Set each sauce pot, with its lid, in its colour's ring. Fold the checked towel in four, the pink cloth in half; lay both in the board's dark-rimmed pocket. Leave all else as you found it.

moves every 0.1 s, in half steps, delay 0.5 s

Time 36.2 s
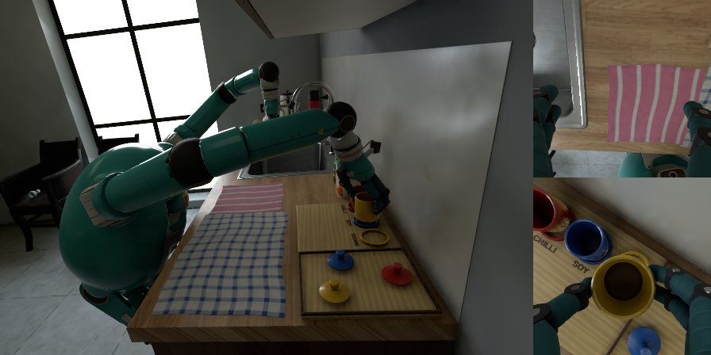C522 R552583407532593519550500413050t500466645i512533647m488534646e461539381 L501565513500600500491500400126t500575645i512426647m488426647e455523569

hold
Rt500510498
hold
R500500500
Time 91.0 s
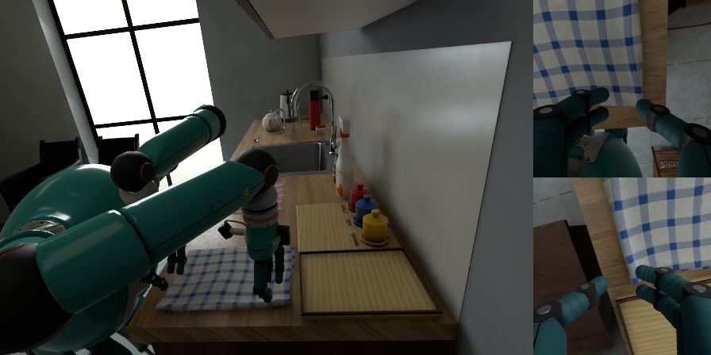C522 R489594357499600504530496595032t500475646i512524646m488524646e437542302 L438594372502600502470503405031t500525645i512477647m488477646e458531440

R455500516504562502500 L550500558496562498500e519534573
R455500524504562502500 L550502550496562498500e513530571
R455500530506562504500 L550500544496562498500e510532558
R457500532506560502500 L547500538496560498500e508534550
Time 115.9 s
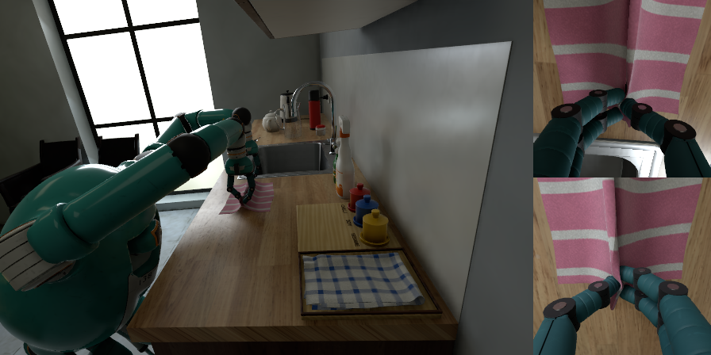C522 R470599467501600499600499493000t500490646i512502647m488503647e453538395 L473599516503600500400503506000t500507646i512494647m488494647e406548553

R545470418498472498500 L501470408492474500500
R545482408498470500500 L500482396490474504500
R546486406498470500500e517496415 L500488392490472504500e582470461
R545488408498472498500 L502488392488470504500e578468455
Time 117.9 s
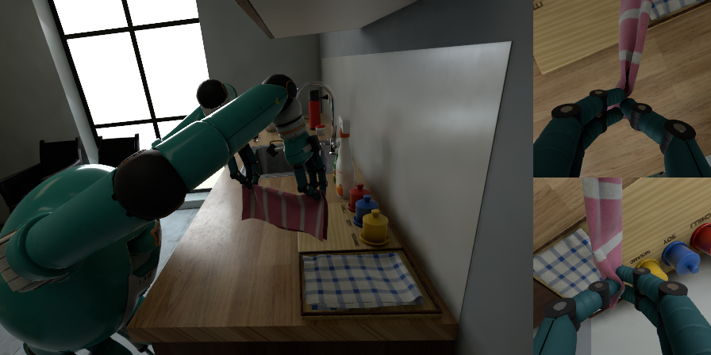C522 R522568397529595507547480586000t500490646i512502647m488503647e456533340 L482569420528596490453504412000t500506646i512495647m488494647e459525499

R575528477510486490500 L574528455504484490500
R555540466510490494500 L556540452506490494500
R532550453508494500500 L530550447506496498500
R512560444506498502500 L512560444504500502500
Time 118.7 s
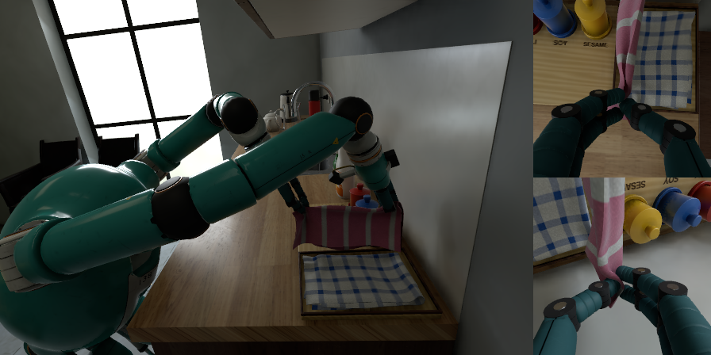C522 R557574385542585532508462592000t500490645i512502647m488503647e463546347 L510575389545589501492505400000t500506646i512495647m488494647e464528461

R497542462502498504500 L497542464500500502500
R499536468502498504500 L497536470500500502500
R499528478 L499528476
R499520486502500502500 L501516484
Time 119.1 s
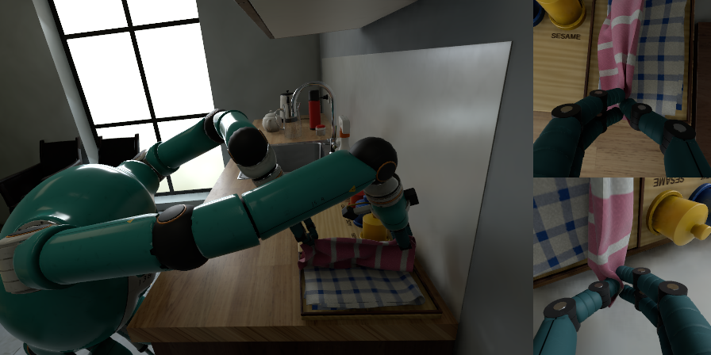C522 R558588372540584537507457590000t500490645i512502647m488503647e463555338 L511588377543590503493507400000t500506646i512495647m488494647e464536447

L500508494
R500502498
hold
L500500500
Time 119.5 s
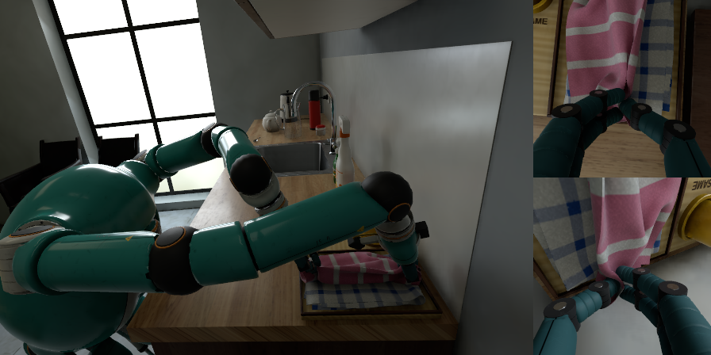C522 R557597364537584539507455589000t500490645i512502647m488503647e463560334 L511597369541591504493507401000t500506646i512495647m488494647e462543437

hold
hold
hold
hold
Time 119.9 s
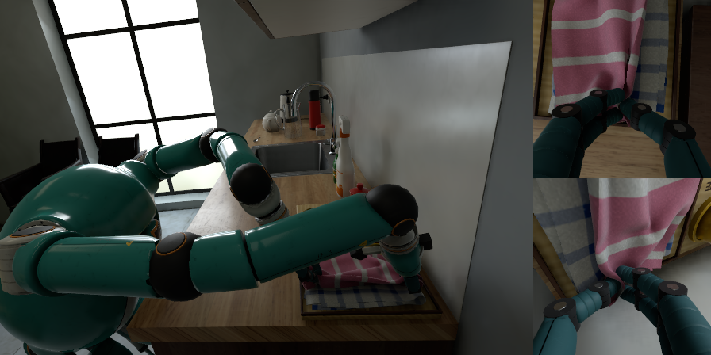C522 R557599362536584540507455589000t500490645i512502647m488503647e463562333 L511600367541591503493507401000t500506646i512495647m488494647e462545435

L500500500500500502500
hold
hold
hold
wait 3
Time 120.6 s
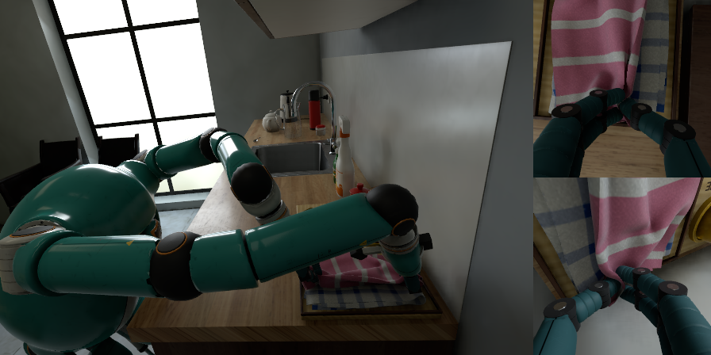C522 R557599362536584540507455589000t500490645i512502647m488503647e463562333 L511600367540591503493507400000t500506646i512495647m488494647e462545435

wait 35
Ri500493496m500492496 Lt500490495i500508496m500508496
Rt500504497i500500498m500500498 Lt500497497i500502498m500502498
Rt500496499i500510499m500509499 Lt500507499i500493499m500493499
Rt500491500i500515500m500513500 Lt500511500i500489500m500489500
Rt500490502i500515501m500513501 Lt500512501i500488501m500489501
Rt500495501i500508501m500508501 Lt500507501i500493501m500493501
Rm500503500 Lt500502500
Lm500499500
R500500498 L498500498
R498502494 L496500492500500498500
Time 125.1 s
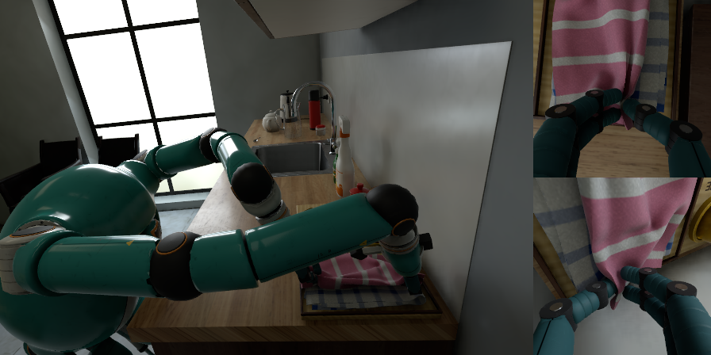C522 R557599362536584540507455589005t500487645i512509646m488510646e463562333 L511600367540591503493507400005t500512645i512490646m488489646e462545435

R499504486 L495502482
R497504474 L493502472500502496500
R493494470498498500500 L489492470498502496500
R487474473494498500500e487478477 L485472473494500496500
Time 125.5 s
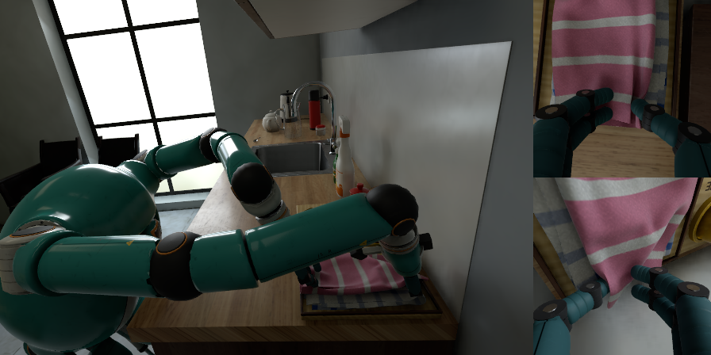C522 R557599362536584540507455589018t500482646i512517647m488517647e463562333 L511600367540591503493507400018t500518645i512483647m488483647e462545435

R479454483490502502500 L477454485492502498500
R464442491488506504500 L464444503492508502500
R452442494486512505500t500493500i500506500m500507500 L451444520492514506500t500507500i500493500m500494500
R436456492486522511500t500485500i500515500m500515500 L435456538492524510500t500515500i500485500m500485500
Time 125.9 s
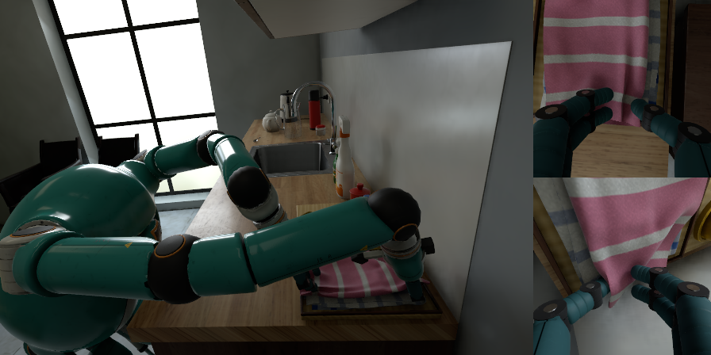C522 R557600359536584540507455589018t500482646i512517647m488517646e462562332 L510600363542591503492507401018t500518645i512483647m488483647e460546432

R424468489485530513500t500480500i500520500m500520500 L422468551494532512500t500520500i500480500m500481500e528460601
R420476487485534515500m500515500 L416476559495536514500i500485500m500485500e522468601
R418478487485536517500 L414478563495540516500
R418480487485536517500e467462477 L416480565497542516500
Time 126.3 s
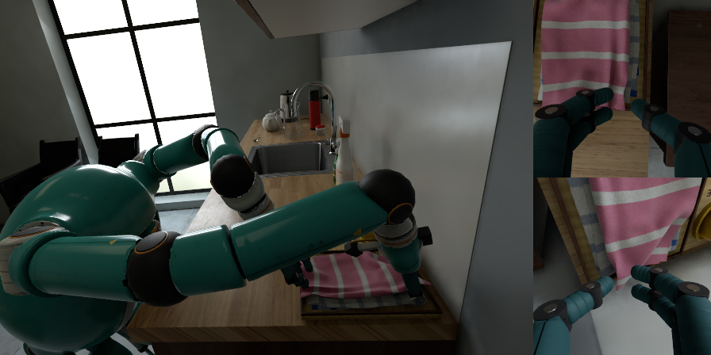C522 R552591354535587534509461592018t500482646i512517647m488517646e459556326 L504591360543590497490502401018t500518645i512483647m488483647e459541433

R418482493489536518500 L425484571501540514500
R416486503495538518500 L439488582508540510500
R417492513501538518500 L453492592512542508500
R419492519503538516500 L460494599514542509500
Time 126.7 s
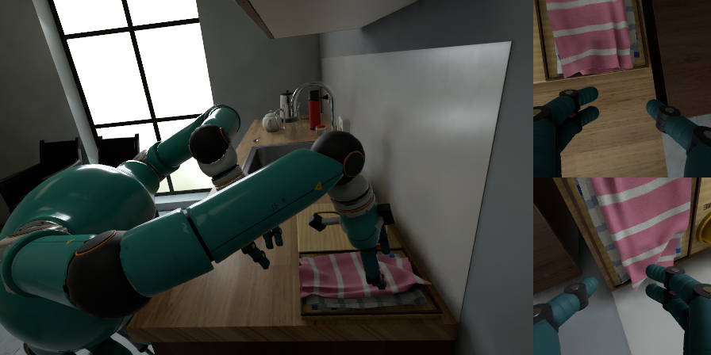C522 R536583351533593516531473591054t500464646i512535647m488535647e450548315 L488583370534593484468495405054t500536645i512465647m488465647e464531454

R417494521505540516500 L464496605516542507500
R417494523505540518500e480484487 L466494605516542505500e487506584
R417494521505538518500 L466494603516540505500e483504579
R421494521505536516500 L468496599516538505500e481508573
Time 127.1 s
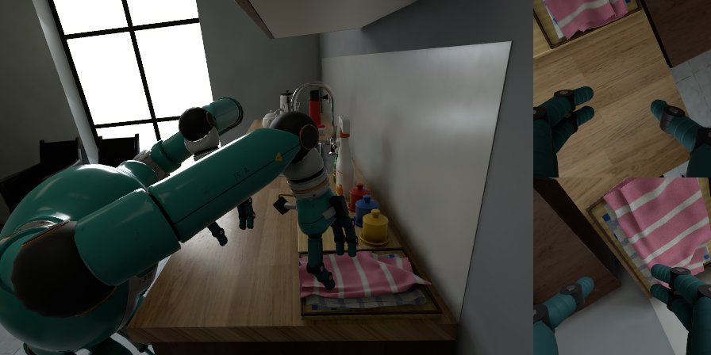C522 R517580350523597500558486580060t500461646i512538647m488538647e444541310 L471579386520595476441492419060t500539645i512462647m488462647e467530474

R431496517505532514500 L473498585514534505500e482510561
R452496512504524512500 L480498561510526504500
R472498507504514508500 L489498536508516504500
R490500504502506504500 L495500516
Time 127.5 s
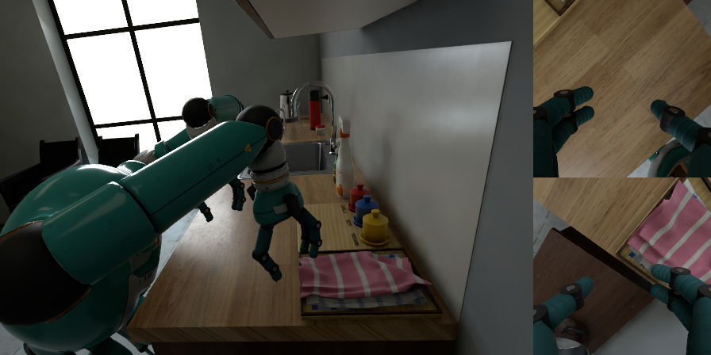C522 R499578354512599497581492559060t500461646i512538647m488538647e439538306 L463578408510598481419497441060t500539645i512462647m488462647e466532492

L500500504502502502500
R500500500
hold
R506500500502504500500t500507500i500493500m500493500
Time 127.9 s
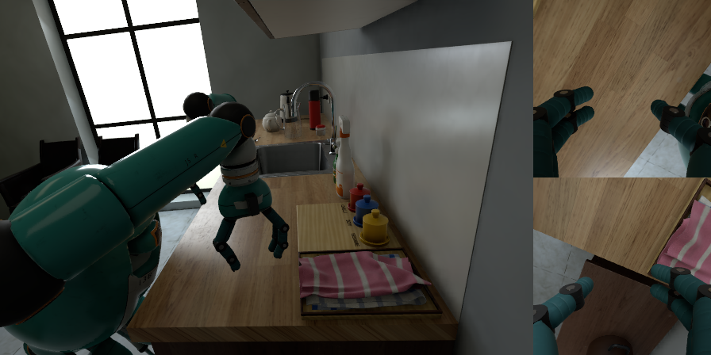C522 R484577357502600499592499538060t500461646i512538647m488538647e435536304 L457577427505599488407500462060t500539645i512462647m488462647e462534506

R518502501504510498500t500512500i500488500m500488500
R538504503506520494500t500512500i500488500m500488500
R564506504510534492500t500512500i500488500m500488500
R584508505514544491500t500503499i500498499m500498499
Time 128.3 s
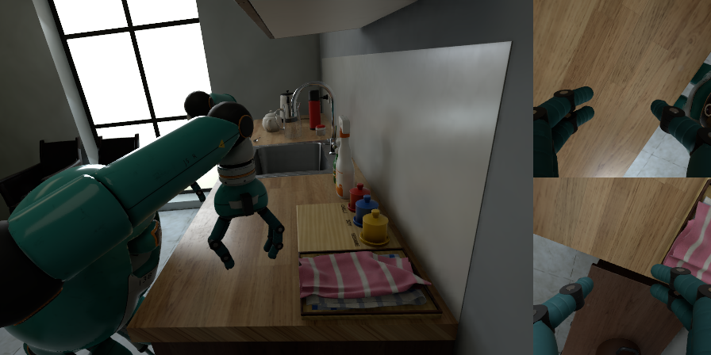C522 R482577358500600499593500535060t500461646i512538647m488538647e435536304 L456577429503599490406499465060t500539645i512462647m488462647e462534507

R592510503516550489500t500506498i500495499m500495499e525506521
R594510503516552489500t500504500i500495500m500495500e523502523
R596506506517552487500t500504500i500497500m500497500
R596508508517552487500t500506499i500495499m500495499
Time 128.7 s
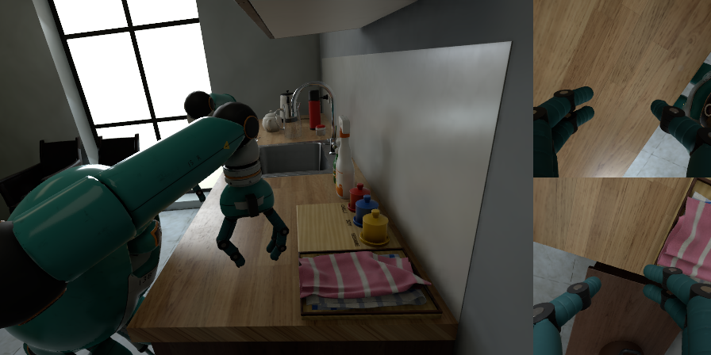C522 R487578358502600502596498528040t500471646i512528647m488528647e436537304 L456577429503599490406499465060t500539645i512462647m488462647e462534507

R596510508517552487500t500499500i500500501m500500501
R594510505515548487500t500503500i500497500m500497500
R590512505514542489500t500499501i500501501m500501501
R588516507512538490500t500499501i500499500m500500501
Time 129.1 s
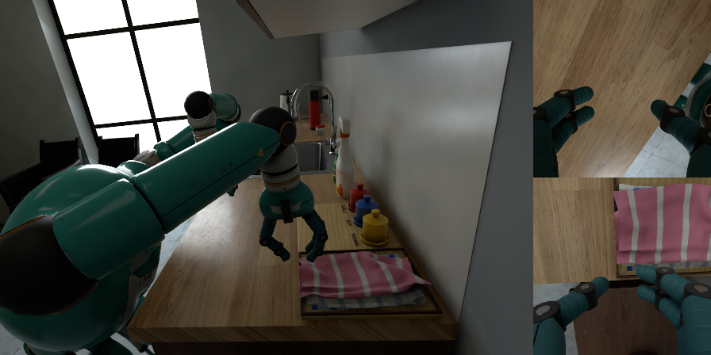C522 R506580359511599512599490490026t500478645i512522646m488522646e442538309 L456577428503599490406499465060t500539645i512462647m488462647e462534507

R586520507510532490500i500501500m500501500e532514551
R582520507508528490500
R578516507506526492500
R568516507506524494500
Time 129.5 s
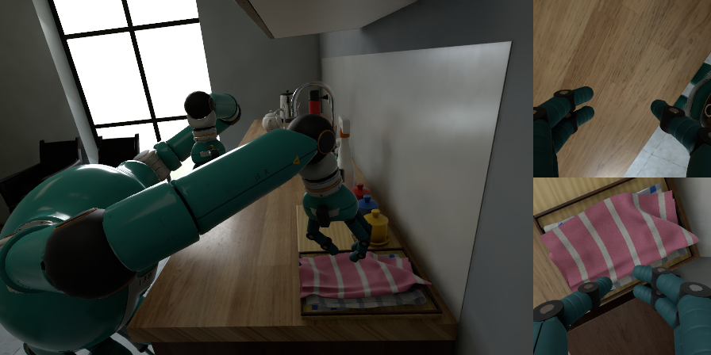C522 R528582361525595516587485453021t500481645i512519647m488519646e449541316 L456577429503599490406499465060t500539645i512462647m488462647e462534507

R548512506504516494500
R530508503502510496500
hold
hold
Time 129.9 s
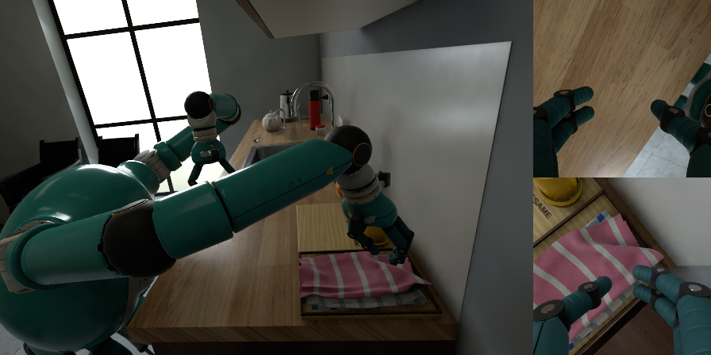C522 R547586362535592517571486431022t500480645i512519647m488519647e457545328 L456577429503599490406499465060t500539645i512462647m488462647e462534507

R500498500500500498500
hold
hold
hold
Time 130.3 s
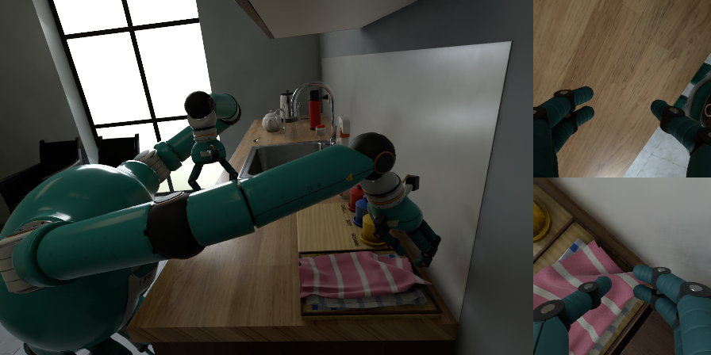C522 R558589363539591515561487422022t500480646i512519647m488519646e463549341 L456577429503599490406499465060t500539645i512462647m488462647e462534507

R500504502500496500500
R500508504502490498500
R500514508502482498500
R500520508502478498500
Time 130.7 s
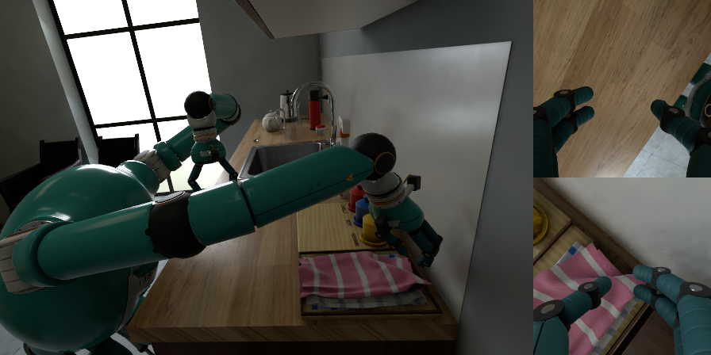C522 R558589363540590515560486422022t500480646i512519647m488519646e463549341 L456577428503599490406499465060t500539645i512462647m488462647e462534507

R498524510502480498500
R498522508502484498500
R500522506
R500520502
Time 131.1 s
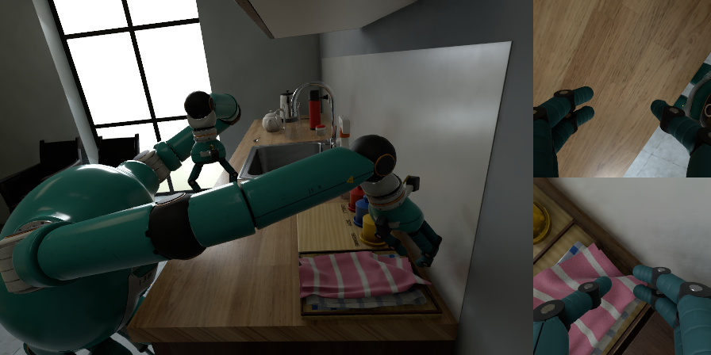C522 R558589364540590517563486424022t500480646i512519647m488519646e463550340 L456577429503599490406499465060t500539645i512462647m488462647e462534507

R500516500
R500512498
hold
hold
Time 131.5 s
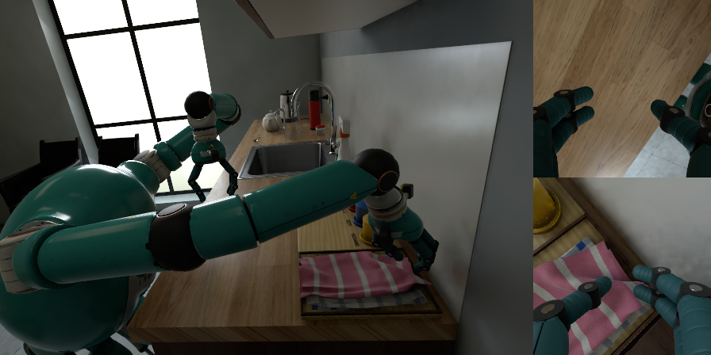C522 R558594366538589524573486434022t500480646i512519647m488519646e463553338 L456577429503599490406499465060t500539645i512462647m488462647e462534507

hold
hold
hold
R500502500
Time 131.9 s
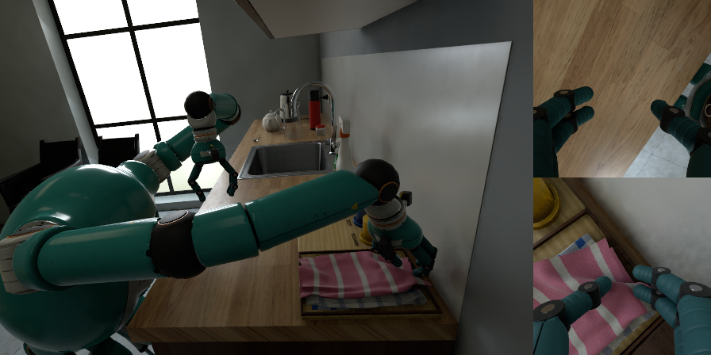C522 R558598366538589524574486434022t500480646i512519647m488519646e463555337 L456577429503599490406499465060t500539645i512462647m488462647e462534507

R500504500
R500506500
R500506500
R500506500
R500506500
R500506500
R500506500500498500500
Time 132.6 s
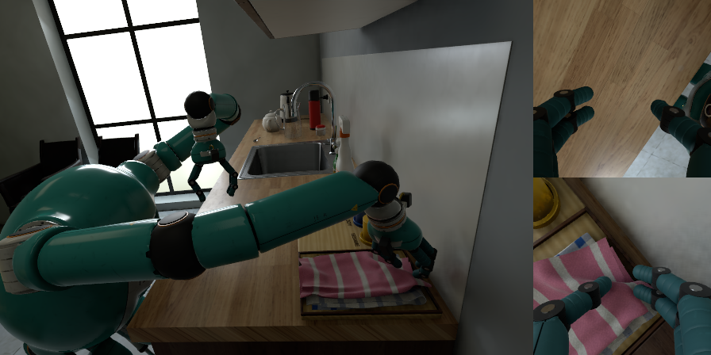C522 R558598366538589524574486434022t500480646i512519647m488519646e463556337 L456577429503599490406499465060t500539645i512462647m488462647e462534507

R500506500
R500506500
R500506500
R500506500
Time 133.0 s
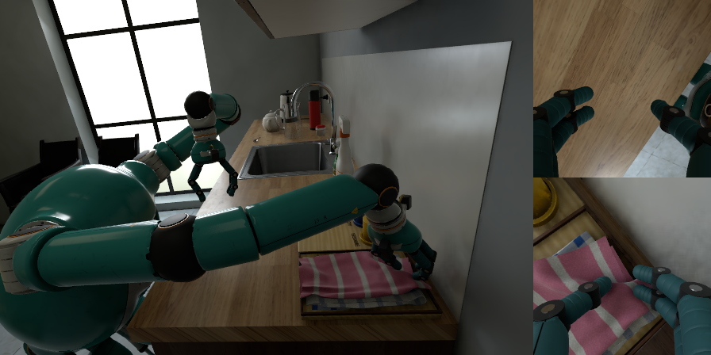C522 R558599366538589524574486434022t500480646i512519647m488519646e463556336 L456577429503599490406499465060t500539645i512462647m488462647e462534507

R500506500
R500506500
R500506500
hold
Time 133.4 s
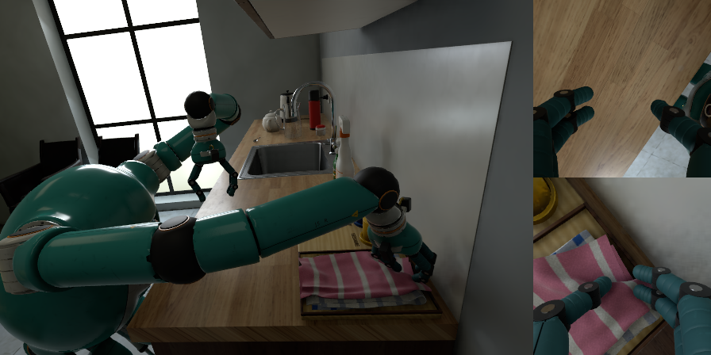C522 R558601366538589525574486435022t500480646i512519647m488519646e463557336 L456577429503599490406499465060t500539645i512462647m488462647e462534507

R500498500
R500492500
R500488500
R500488500
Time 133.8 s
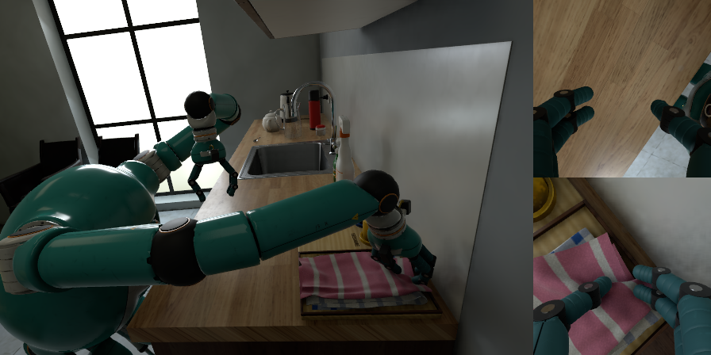C522 R558602366538589525574486435022t500480646i512519647m488519646e463558336 L456577429503599490406499465060t500539645i512462647m488462647e462534507

R500488500
R500488500
R500488500
R500490500
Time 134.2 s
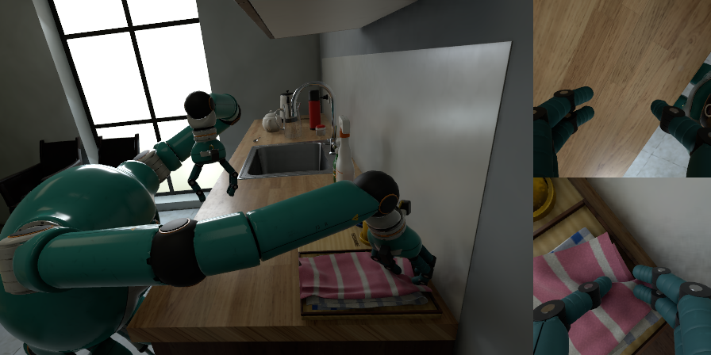C522 R558602366538589525574486435022t500480646i512519647m488519646e463558336 L456577429503599490406499465060t500539645i512462647m488462647e462534507

R500490500
R500488500
R500488502e496486504
R500488502
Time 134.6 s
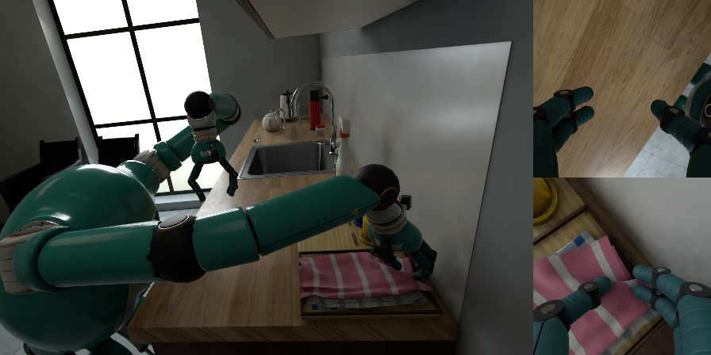C522 R558599366538589525574486435022t500480646i512519647m488519646e463556337 L456577429503599490406499465060t500539645i512462647m488462647e462534507

R500488498
R500490500
R500488500
R500488500
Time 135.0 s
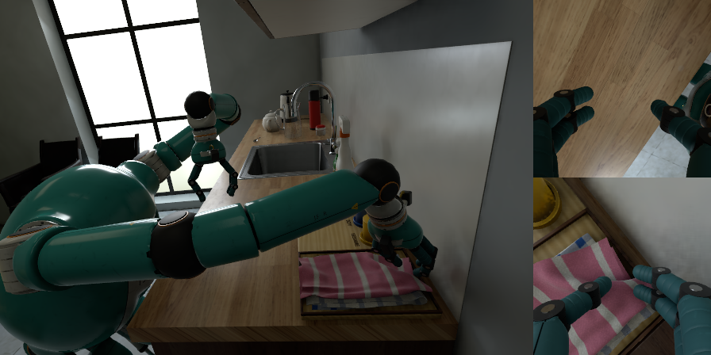C522 R558597366538589525574486435022t500480646i512519647m488519646e463555337 L456577429503599490406499465060t500539645i512462647m488462647e462534507

R500490500
R500490500
R500490500
R500492500
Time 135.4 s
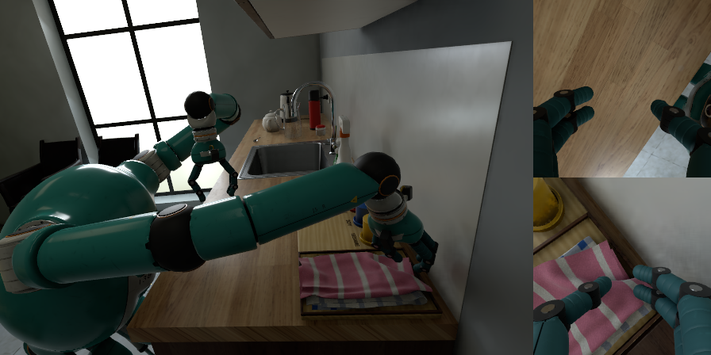C522 R558594366538589525574486435022t500480646i512519647m488519646e463553338 L456577429503599490406499465060t500539645i512462647m488462647e462534507

hold
hold
R500500500500508500500t500497500i500502500m500502500
R500502500500516502500t500489500i500511500m500511500
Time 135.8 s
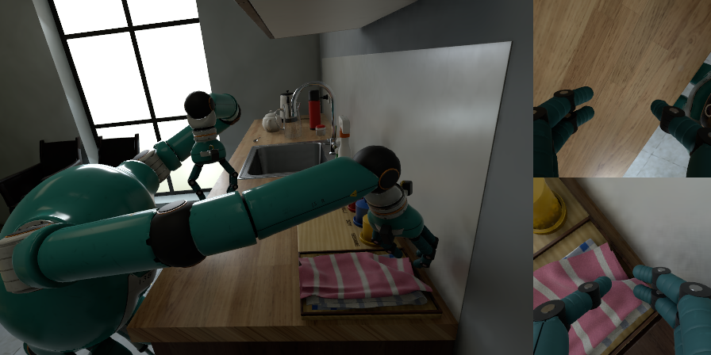C522 R558592366538589525575486435022t500480646i512519647m488519646e463552339 L456577429503599490406499465060t500539645i512462647m488462647e462534507

R500502502502528504500t500489500
R500502506502538504500
R500500506500544506500
R500502504500546508500
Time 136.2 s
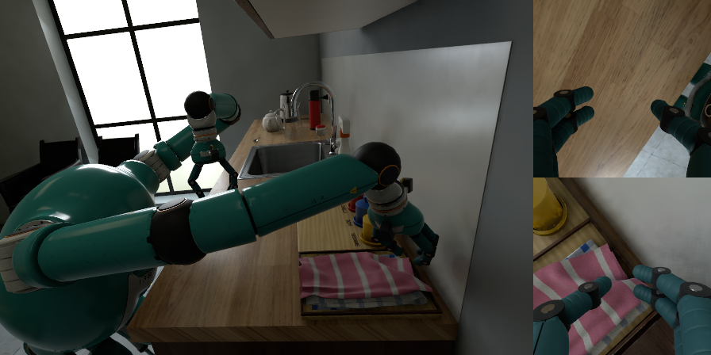C522 R558591366538589525575486435022t500480646i512519647m488519646e463552340 L456577429503599490406499465060t500539645i512462647m488462647e462534507

R500502504502548506500
R500502506502548506500
R502504504500544506500
R500510504500540506500
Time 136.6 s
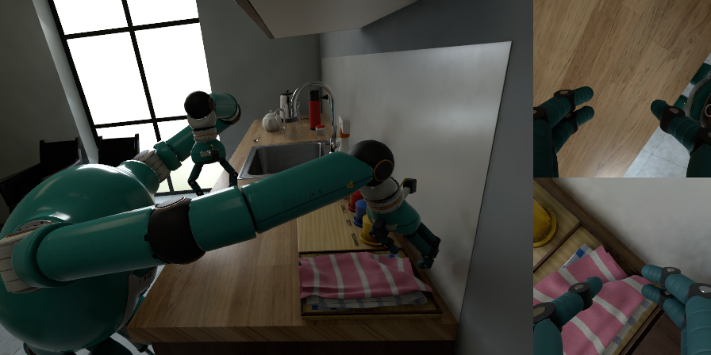C522 R558591366540590517560488421042t500470646i512529647m488529647e462550339 L456577429503599490406499465060t500539645i512462647m488462647e462534507

R500520504500528504500
R500530502500516502500
R500536500500508502500
R500536498
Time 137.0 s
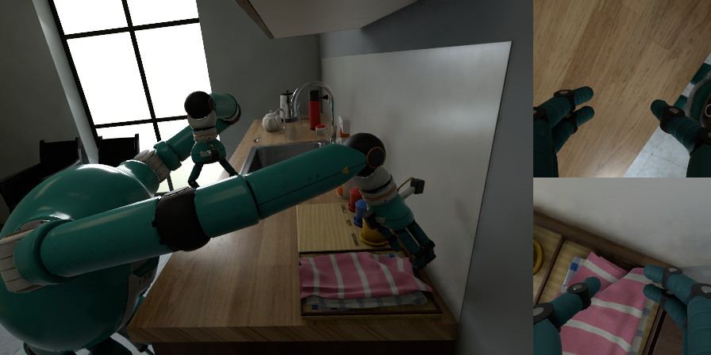C522 R558591367539592503529491405044t500469646i512530647m488530647e464549346 L456577429503599490406499465060t500539645i512462647m488462647e462534507

R500528500
R500518500
R500512500e500496498
R500508500e500494500
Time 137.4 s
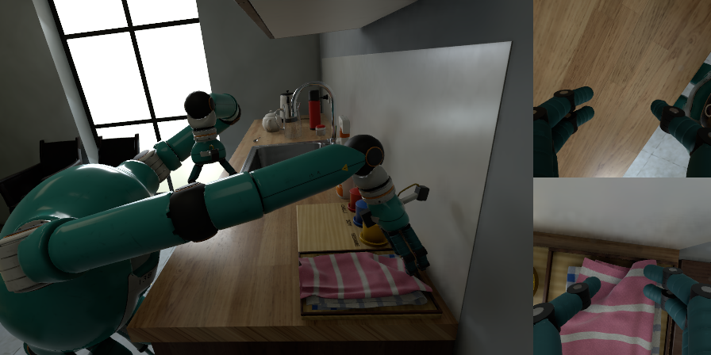C522 R558596367536593495507492401044t500469646i512530647m488530647e465551353 L456577429503599490406499465060t500539645i512462647m488462647e462534507

hold
hold
hold
hold
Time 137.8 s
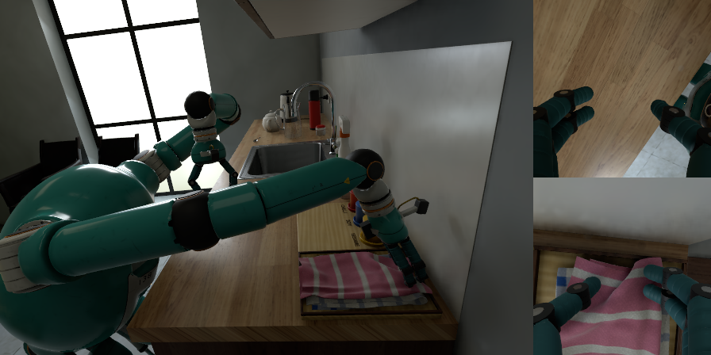C522 R558602367535594495506492400044t500469646i512530647m488530647e465554351 L456577429503599490406499465060t500539645i512462647m488462647e462534507

R502500500500502500500t500496500i500504500m500504500
R502500502t500491500i500509500m500509500
R502500504502504500500
R502500502502506500500
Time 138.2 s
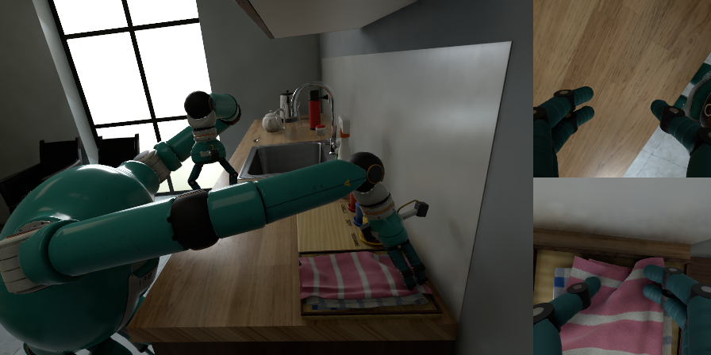C522 R558603367535594495506492400044t500469646i512530647m488530647e465553351 L456577429503599490406499465060t500539645i512462647m488462647e462534507

R502500500500506500500
R504500502500506498500
R504500502502506498500
R502500502502506500500
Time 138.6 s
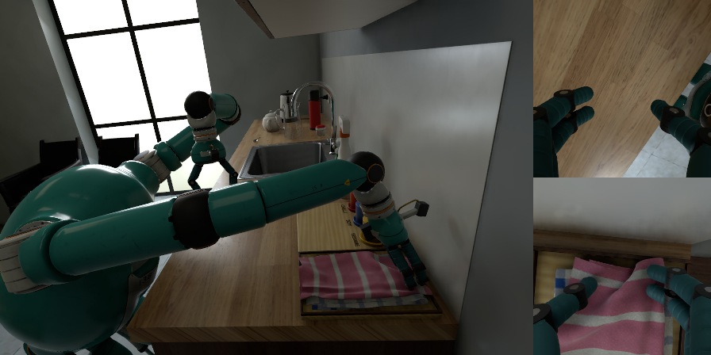C522 R558603368535594494505492400055t500463646i512536647m488536647e465554352 L456577429503599490406499465060t500539645i512462647m488462647e462534507

R502500502
R502500502500502500500
R500500500500502500500
R500500500
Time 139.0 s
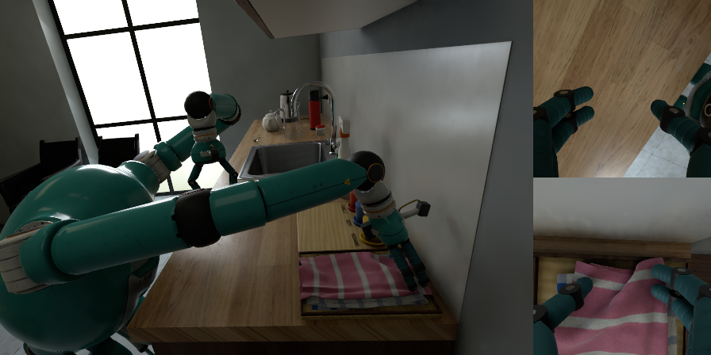C522 R559603368535593494500493400062t500460646i512539647m488539647e466554354 L456577429503599490406499465060t500539645i512462647m488462647e462534507

hold
hold
Rt500504500i500496500m500496500
R500500498498498500500t500505500i500490500m500495500
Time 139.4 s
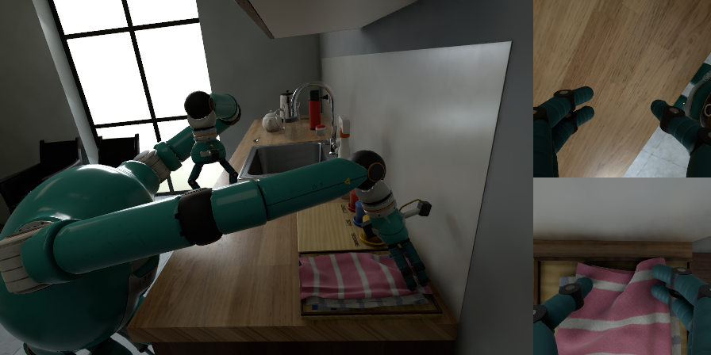C522 R559603368535593493497494400062t500460646i512539647m488539647e466555356 L456577429503599490406499465060t500539645i512462647m488462647e462534507

R498500498498496500500t500505500i500495500m500495500
R498500498498494500500t500505500i500495500m500495500
R496498498498494500500t500505500i500496500m500495500
R496498496498494500500t500501500i500499500m500499500
R498498496498494502500t500505499i500496499m500496499
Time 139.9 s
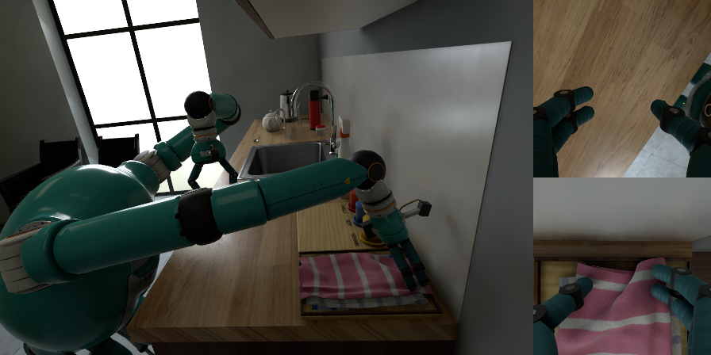C522 R559603368535594493497494400061t500461646i512538647m488538647e466555356 L456577429503599490406499465060t500539645i512462647m488462647e462534507

R498500498498494502500t500509498i500493499m500493499
R498502500498494500500t500512497i500491498m500491498
R498502498498496500500t500509498i500492499m500492499
R498504498t500504500m500496500
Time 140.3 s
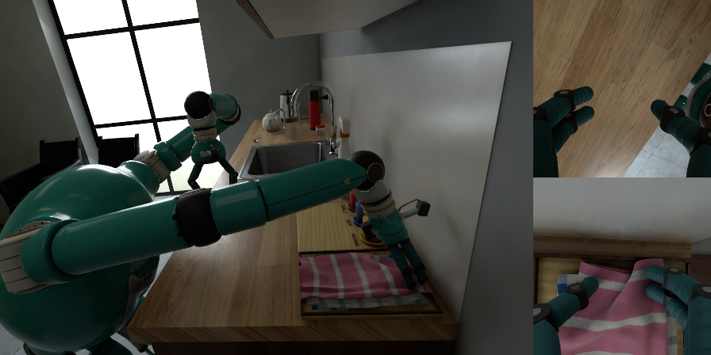C522 R558603368535593493501492400047t500467646i512531647m488532647e466554354 L456577429503599490406499465060t500539645i512462647m488462647e462534507

R498506498500498500500t500491502i500507501m500505501
R500506498
Ri500507501
Rt500497501m500503501
